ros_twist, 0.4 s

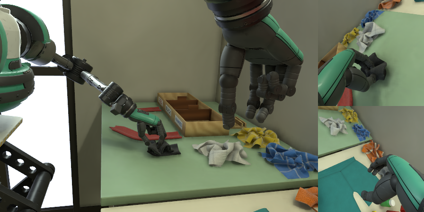R 503 -380 278, -1 1 -100, 89 45 0, 49, tips 15 15 125, 23 79 126, 6 79 126, -10 40 66, -22 39 59. L 477 90 24, 19 -3 -98, -97 13 -20, 2, tips 16 -43 121, 23 -61 124, 6 -60 123, -10 -40 63, -21 -39 57. Base. Camera 312 -685 377, 22 94 -26, 98 -21 4

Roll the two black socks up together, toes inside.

right_twist: {linear: {x: 0.000, y: 0.000, z: 0.000}, angular: {x: 0.00, y: 0.00, z: 0.00}}
right_gripper: {position: 0.049}
right_thumb: {thumb_x: 0.000, thumb_y: 0.000, thumb_z: 0.000}
right_index: {index_x: 0.000, index_y: 0.000, index_z: 0.000}
right_middle: {middle_x: 0.000, middle_y: 0.000, middle_z: 0.000}
right_ring: {ring_x: 0.000, ring_y: 0.000, ring_z: 0.000}
right_little: {little_x: 0.000, little_y: 0.000, little_z: 0.000}
left_twist: {linear: {x: 0.009, y: -0.001, z: 0.001}, angular: {x: 0.00, y: 0.00, z: 0.00}}
left_gripper: {position: 0.000}
left_thumb: {thumb_x: 0.001, thumb_y: -0.013, thumb_z: -0.007}
left_index: {index_x: -0.001, index_y: 0.012, index_z: -0.003}
left_middle: {middle_x: 0.000, middle_y: 0.011, middle_z: -0.002}
left_ring: {ring_x: 0.000, ring_y: 0.000, ring_z: -0.007}
left_little: {little_x: -0.001, little_y: -0.001, little_z: -0.006}
cmd_vel: {linear: {x: 0.000, y: 0.000}, angular: {z: 0.000}}
